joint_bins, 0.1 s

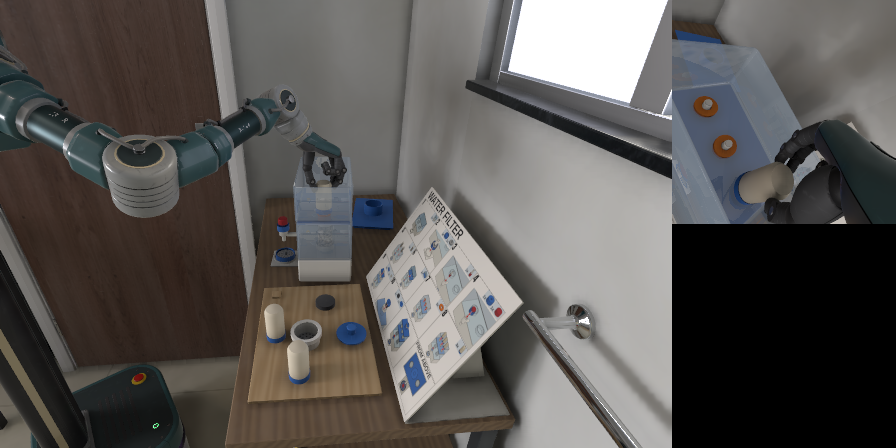R joints 50 56 -45 91 44 -72 33, 625 -349 266, -2 -10 -99, 99 -15 0, 34, tips 14 23 124, 23 73 125, 6 71 125, -9 41 65, -21 39 59. Torso joints 794. Base. Camera 138 -1043 628, 53 70 -49, 80 -60 0

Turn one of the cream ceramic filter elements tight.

133 114 127 120 109 99 164 49 128 128 128 128 127 128 128 128 128 128 128 127 128 128 127 128 128 128 128
